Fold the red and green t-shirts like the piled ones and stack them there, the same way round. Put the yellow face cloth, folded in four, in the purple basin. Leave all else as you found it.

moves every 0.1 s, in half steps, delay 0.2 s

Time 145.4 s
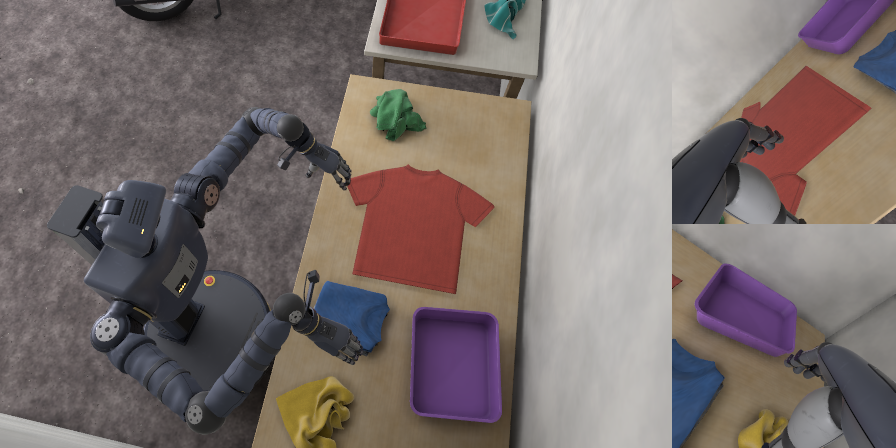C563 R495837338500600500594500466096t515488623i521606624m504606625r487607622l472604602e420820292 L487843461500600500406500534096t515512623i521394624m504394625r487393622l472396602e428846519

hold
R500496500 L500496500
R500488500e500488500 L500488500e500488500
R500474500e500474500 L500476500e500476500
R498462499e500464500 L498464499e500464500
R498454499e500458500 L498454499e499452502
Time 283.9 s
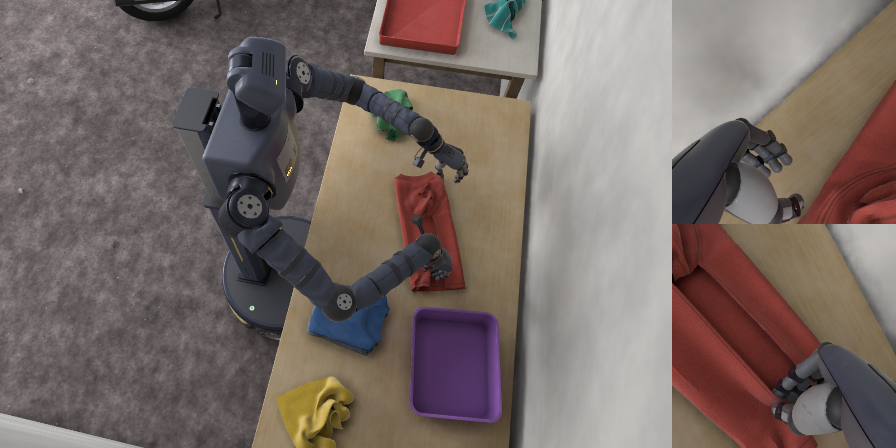C563 R565893410469595490591533527000t513542624i521555627m503557626r487558622l471559610e496825359 L586875483508600497406509533033t515477624i521429626m504430625r488429622l473427609e509848552

R500496500502500492500i500499500m500499501
R499498502503500495500m500499500
hold
hold
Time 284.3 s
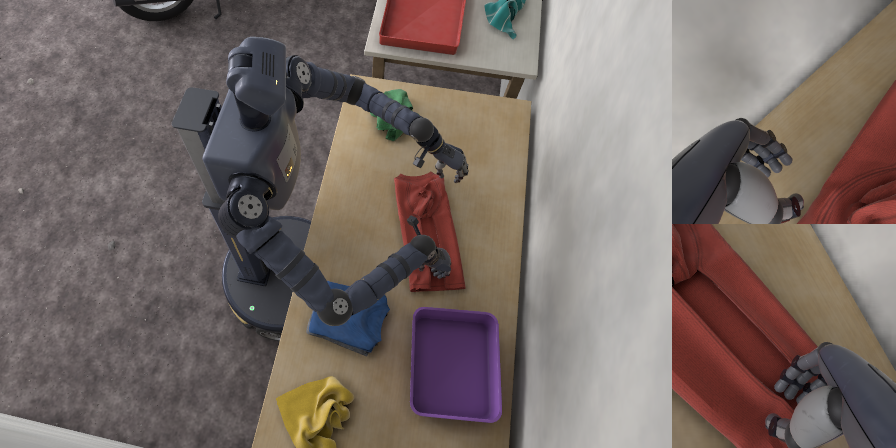C563 R565892410476597493593525528024t515527624i521566625m505566626r487566622l472568609e493826356 L586875483508600497406509533033t515477624i521429626m504430625r488429622l473427609e509848552

hold
R499494497t500493500i500507500m500507500r500507500l500507500 L500498488499506502500t500502500i500498500m500498500r500498500l500498500
R499488497499498497500 L499496474501512503500
R498478496501496494500 L501494459502516501500
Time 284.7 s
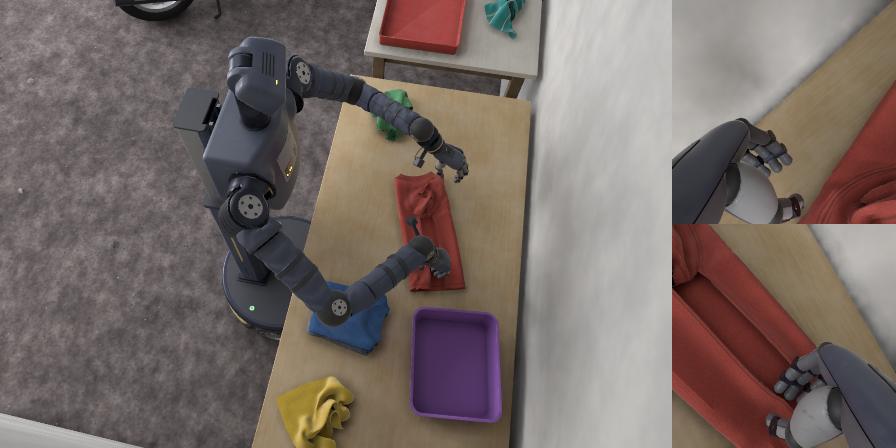C563 R565892410477597493593524528023t515528624i521566625m504566626r487566622l472568609e493826356 L586875483508600497406509533033t515477624i521429626m504430625r488429622l473427609e509848552

R498474496502494492500t500498500 L501492447501520503500
R497474494502492492500 L501494440502524504500
R496478495504488493500 L501494436502526504500
R495484492504486493500 L502496438501524503500
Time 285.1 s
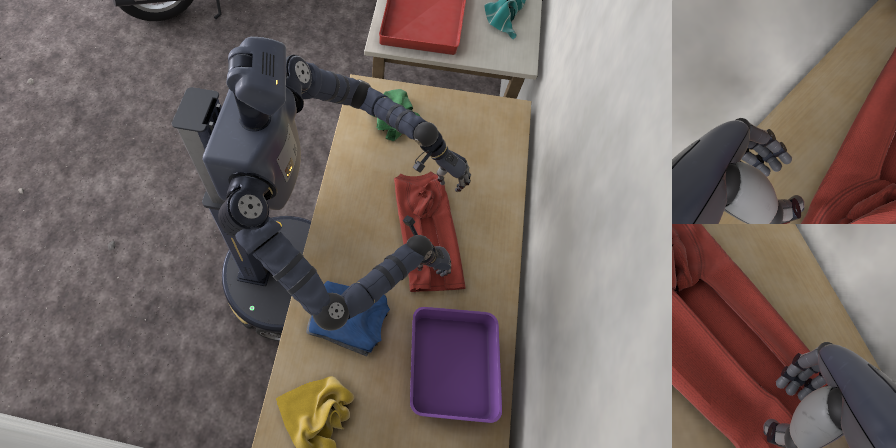C563 R565888409482598493593520531036t515521624i521572625m504572626r487573622l472575609e491825353 L587873473505600497411506546036t515479624i521427626m504428625r488428622l473425609e513847547

R493490491503482495500 L501498443501522503500
R491492492503478495500 L501500447501518503500
R491492492504476493500 L502500450500518500500
R490494489503474495500e488486481 L501502454500518500500
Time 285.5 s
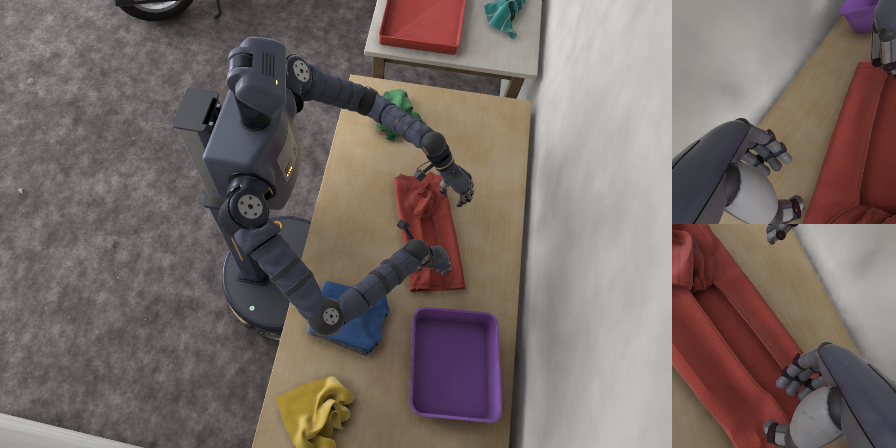C563 R564884408487599494589514543037t515521624i521572625m504572626r487573622l472575609e488824349 L587873460502600498421503561036t515479624i521427626m504428625r488428622l473425609e519846539

R489494491503472495500 L500502456502516501500
R489494491505468496500 L500502456502514501500
R489496491505466496500 L502502457501514503500
R490496489505466496500 L501502459499514502500
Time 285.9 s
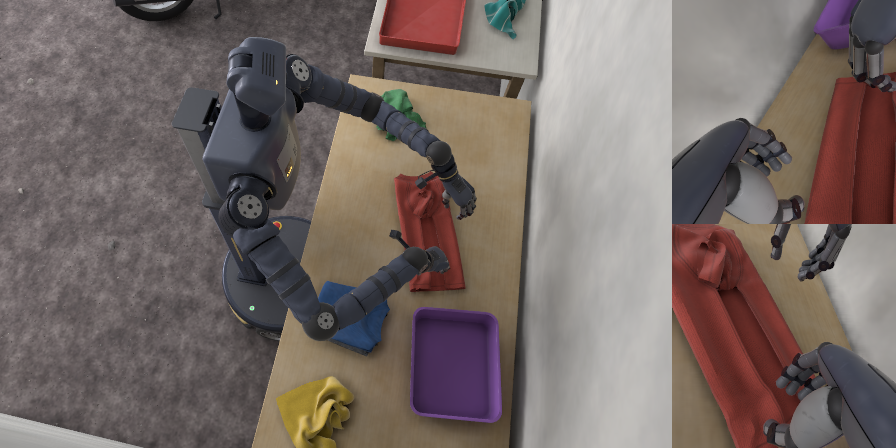C563 R562883406493600494579509561037t515521624i521572625m504572626r487573622l472575609e485821345 L587873450501600499429502570036t515479624i521427626m504428625r488428622l473425609e522844531

R489496491505466496500 L499502458500514500500
R487498490504466498500 L500502456500514500500
R487498490504466498500 L500502456502514501500
R489498491504466498500 L501504454502514501500
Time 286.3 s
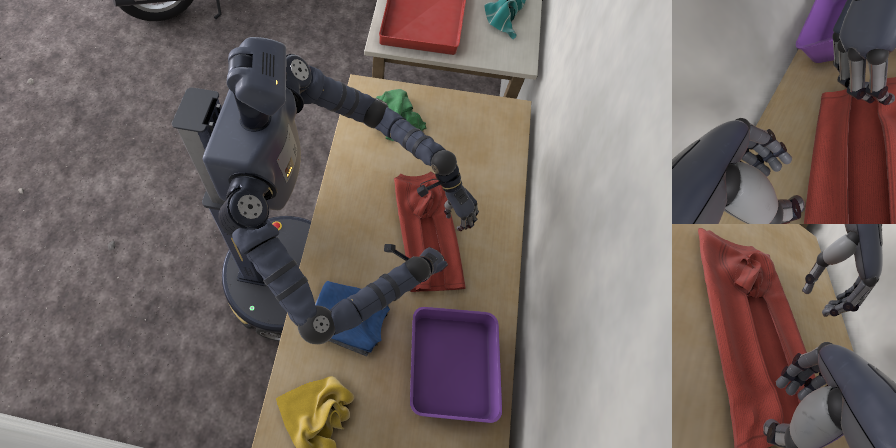C563 R560882404497600496561505579037t515521624i521572625m504572626r487573622l472575609e483821343 L587874440500600499437501578036t515479624i521427626m504428625r488428622l473425609e525843524

R491498492505468499500 L501504452500514500500
R491500495504468500500 L500504449500514500500
R491500495503470499500 L501506447498514499500
R492502493503472499500 L501510443498514499500
